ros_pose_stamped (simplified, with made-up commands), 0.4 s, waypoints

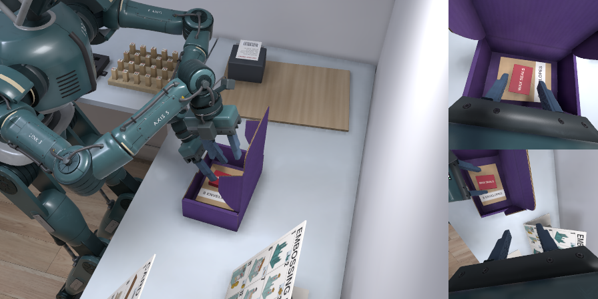R 573 -158 299, 31 0 -95, 95 -3 31, 52. L 513 -17 83, 62 -7 -78, -12 -99 0, 61. Base. Camera 812 -980 1170, -20 68 -71, 95 30 2
right_pose: {position: {x: 0.5732, y: -0.1581, z: 0.2986}, orientation: {x: 0.708, y: 0.689, z: 0.110, w: 0.109}}
right_gripper: {position: 0.0523}
left_pose: {position: {x: 0.5131, y: -0.0173, z: 0.0826}, orientation: {x: 0.943, y: -0.056, z: 0.329, w: 0.019}}
left_gripper: {position: 0.0610}
base: {forward: 0.0000, left: 0.0000, turn_left: 0.000}

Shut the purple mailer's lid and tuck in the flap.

right_pose: {position: {x: 0.5946, y: -0.0071, z: 0.3141}, orientation: {x: 0.709, y: 0.689, z: 0.108, w: 0.109}}
left_pose: {position: {x: 0.5312, y: 0.0645, z: 0.1744}, orientation: {x: 0.874, y: -0.016, z: 0.485, w: 0.008}}
left_gripper: {position: 0.0262}
base: {forward: 0.0001, left: -0.0002, turn_left: 0.000}
